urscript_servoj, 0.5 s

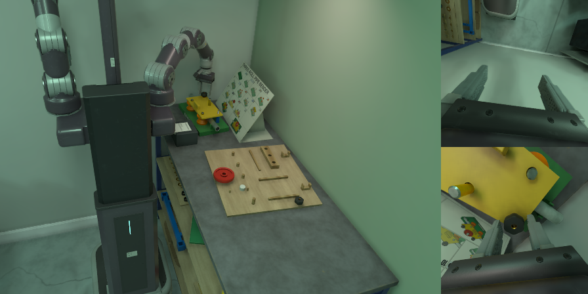R joints 39 62 18 53 -1 49 2, 467 -521 112, -2 0 -100, 66 76 -1, 46. L joints 4 7 7 114 0 53 -4, 387 208 366, 0 0 -100, 0 100 0, 94. Torso joints 900. Base. Camera -1322 80 1082, 76 -31 -58, -32 -94 8
servoj([0.6813, 1.0787, 0.3082, 0.9202, -0.0137, 0.8480, 0.0428]) # right
rq_move(130) # right
servoj([0.0616, 0.1190, 0.1181, 1.9862, 0.0003, 0.9186, -0.0618]) # left
rq_move(0) # left
set_torso([0.900])
set_base([0.000, 0.000, 0.0000])

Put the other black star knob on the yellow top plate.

servoj([0.7748, 0.8336, 0.3931, 1.1347, -0.0078, 0.7920, 0.0684]) # right
rq_move(122) # right
servoj([0.0610, 0.1177, 0.1180, 1.9874, 0.0001, 0.9186, -0.0611]) # left
